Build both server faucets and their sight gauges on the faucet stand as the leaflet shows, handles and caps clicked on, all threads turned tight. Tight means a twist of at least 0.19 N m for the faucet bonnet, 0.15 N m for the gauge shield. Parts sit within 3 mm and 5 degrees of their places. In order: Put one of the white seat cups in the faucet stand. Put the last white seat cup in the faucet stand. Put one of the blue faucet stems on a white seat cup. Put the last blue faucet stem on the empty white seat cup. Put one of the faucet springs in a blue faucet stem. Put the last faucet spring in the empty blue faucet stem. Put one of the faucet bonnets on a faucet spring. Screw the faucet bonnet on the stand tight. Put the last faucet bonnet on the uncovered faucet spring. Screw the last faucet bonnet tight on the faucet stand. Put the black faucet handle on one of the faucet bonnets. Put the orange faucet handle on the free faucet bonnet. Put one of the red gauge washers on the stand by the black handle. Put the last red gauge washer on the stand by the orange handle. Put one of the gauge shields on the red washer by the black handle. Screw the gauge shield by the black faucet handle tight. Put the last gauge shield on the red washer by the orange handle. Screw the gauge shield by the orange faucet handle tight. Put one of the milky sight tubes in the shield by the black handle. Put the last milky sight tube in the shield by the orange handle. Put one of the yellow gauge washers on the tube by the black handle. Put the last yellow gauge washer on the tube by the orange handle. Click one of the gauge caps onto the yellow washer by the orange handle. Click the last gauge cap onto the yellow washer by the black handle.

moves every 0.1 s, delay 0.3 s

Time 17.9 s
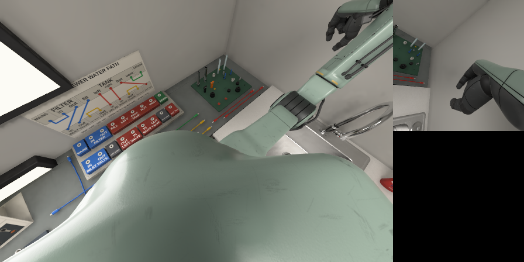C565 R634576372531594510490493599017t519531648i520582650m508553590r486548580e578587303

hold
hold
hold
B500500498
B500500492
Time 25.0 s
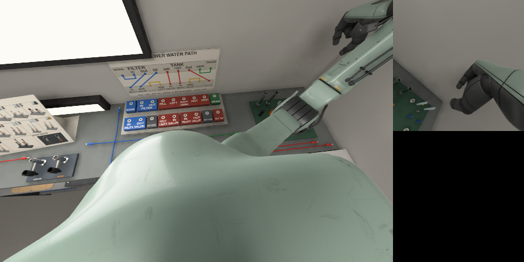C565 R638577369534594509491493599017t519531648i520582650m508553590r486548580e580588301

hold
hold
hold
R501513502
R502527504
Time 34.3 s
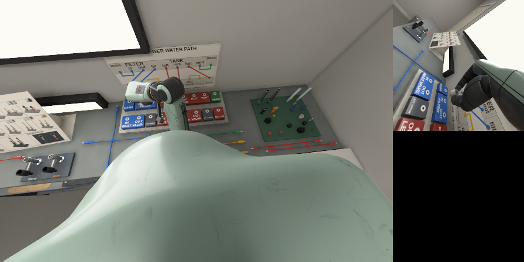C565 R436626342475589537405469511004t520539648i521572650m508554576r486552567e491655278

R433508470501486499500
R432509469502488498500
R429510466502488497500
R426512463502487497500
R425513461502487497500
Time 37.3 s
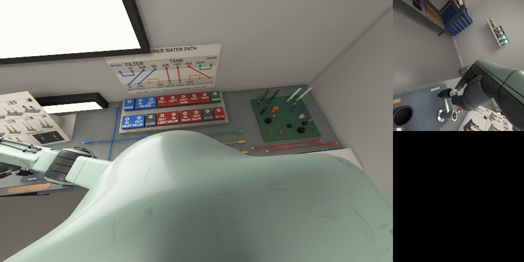C565 R290656270471594520429493430004t520539648i521572650m508554576r486552567e409602265

hold
R500502500
R500503500
R501504500501500499500
R501505500
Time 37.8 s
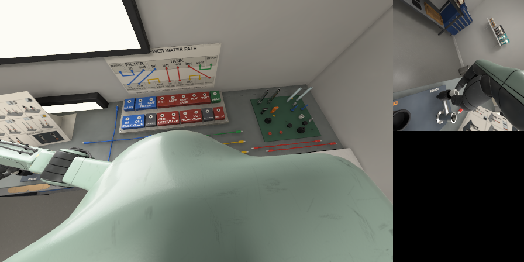C565 R289656269471594521428494430004t520539648i521572650m508554576r486552567e408601264

R500505500
R500505500
R500505500
R500505500t500508498
hold
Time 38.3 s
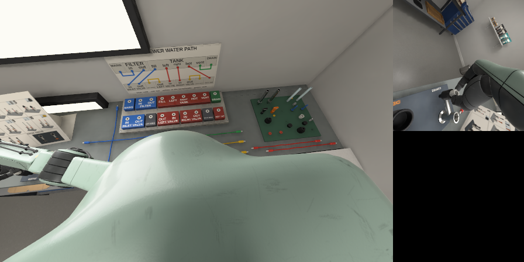C565 R289658269472594522428495430004t520539648i521572650m508554576r486552567e408600264

hold
hold
Rt500506499i501493498
Rt500502499i500497499
Rt501500500i500501500
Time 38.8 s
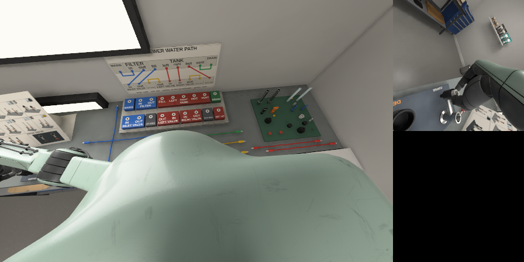C565 R289660269472594522428495430004t520539648i521572650m508554576r486552567e407600264

Rt500499500
Ri500501500
Rt500499500i500501500
Rt500498500i499502500
Rt500497500i499503500
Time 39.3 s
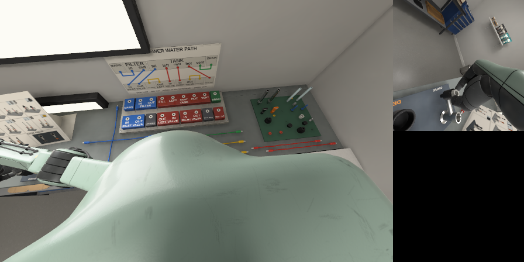C565 R289660269472594522428495430007t520538648i521573650m508554576r486552567e408600264

Ri500502500
Rt500499500i500502500m500498504r500498504
R501499500m500499504r500497508
R501494500m500499509r500497508
R500489501m500501506r500499507
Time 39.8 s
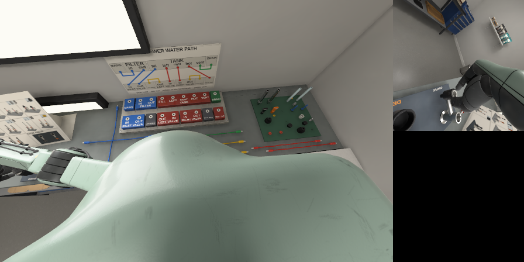C565 R289660269472594522428495430012t519535648i521577650m508554576r486552567e408600264

R500486501m500500504r500500505
R500487500m500500503r500500503
R500492500
Rm499500503
Rm499500503
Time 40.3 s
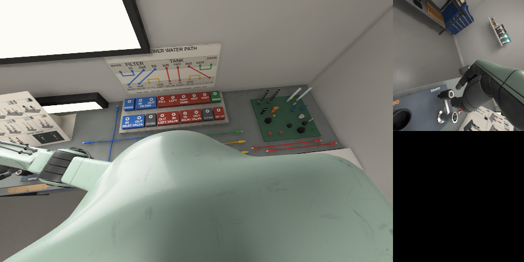C565 R289656270472594522428495430012t519534648i521578650m508553585r487549578e408601264

Rm500500502
R501499500t500499500i499501500
R508497504499502500500t500496500i499504500
R515495508499504500500
R521496512499505500500
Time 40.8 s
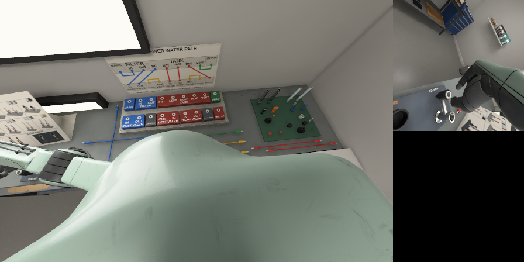C565 R289654270472594522428495430012t519534648i521578650m508552589r487549579e408600264

R527497515500507500500
R531498517500508499500
R533499519499509499500
R537499521499510499500
R541499524499512499500
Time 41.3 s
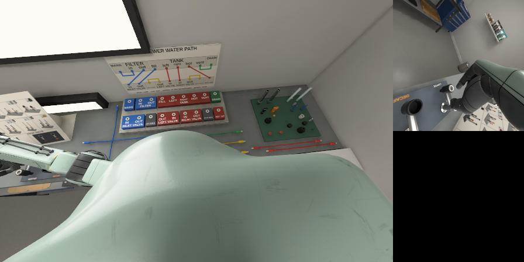C565 R298652274473594523423494436017t519531648i520582650m508553589r487549579e416615265

R543498525499512499500
R549498528499514499500
R555499532499515498500
R561499535498517498500
R567498538498519498500
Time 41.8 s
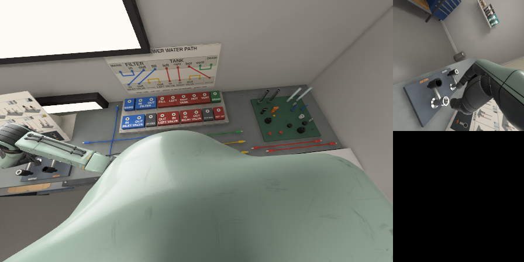C565 R319651286478594526412493453017t519531648i520582650m508553589r487549579e431632267

R571497541498520498500
R573497541498520498500
R573498540498520498500
R574499539498520498500
R574498538499521497500
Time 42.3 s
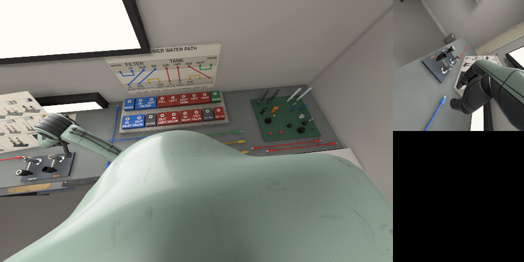C565 R355650305488595528402492484017t519531648i520582650m508553589r487549579e453647268

R574498537499521497500
R576498536498522498500
R577499534498523499500
R577499533498525499500
R577499531498527500500
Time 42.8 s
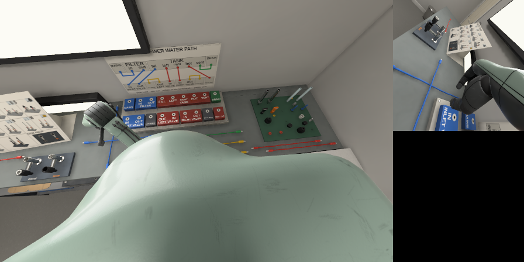C565 R396648325500596527403494522017t519531648i520582650m508553589r487549579e472655269

R578499530499528500500
R579500529499529500500
R580500527499530501500
R581499526499530501500
R582500524498530501500
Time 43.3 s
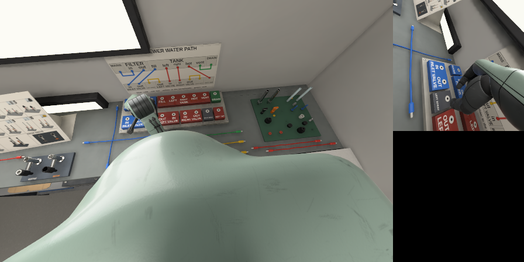C565 R439648342509598520424494564017t519531648i520582650m508553589r487549579e487658266

R582500522498530501500
R564501516499524500500
R531500508
hold
hold
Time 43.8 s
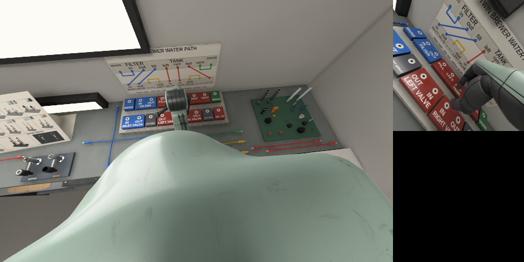C565 R483647354512599510470494595017t519531648i520582650m508553589r487549579e497659267

hold
hold
hold
R500501501
hold
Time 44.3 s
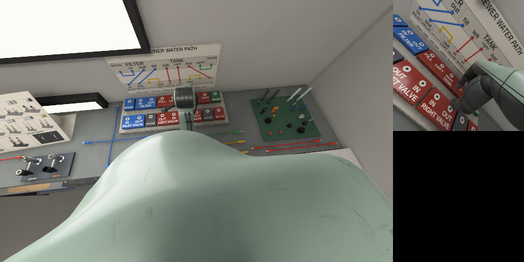C565 R491647356514599509479494598017t519531648i520582650m508553589r487549579e498659268

R500500500500501500500
hold
hold
R535501507499512501500
R571502514499525502500
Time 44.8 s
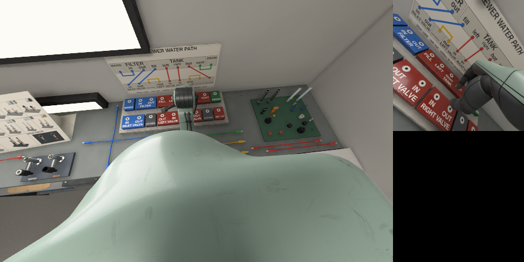C565 R491648356514599508480495598017t519531648i520582650m508553589r487549579e498659268

R585502515499530503500
R585503512499530502500
R584504509499529502500
R584504506499527501500
R585505504500525500500
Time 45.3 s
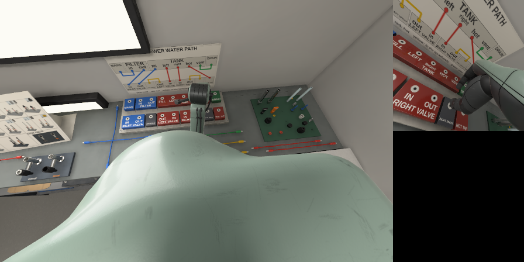C565 R515648360512599503510496599017t519531648i520582650m508553589r487549579e503657272

R585506502502524500500
R585507500502523500500
R585507497502522500500
R584508495502522500500
R584509493502522500500
